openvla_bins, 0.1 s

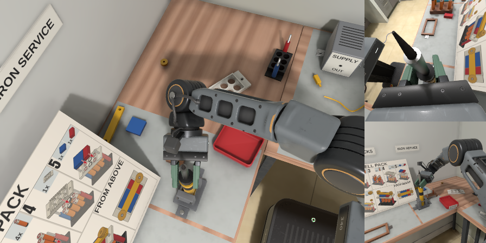R 8 132 660, -2 100 7, -99 -2 10, 34. Camera 828, -8 -41 -91

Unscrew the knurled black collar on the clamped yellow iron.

127 129 129 130 137 149 132
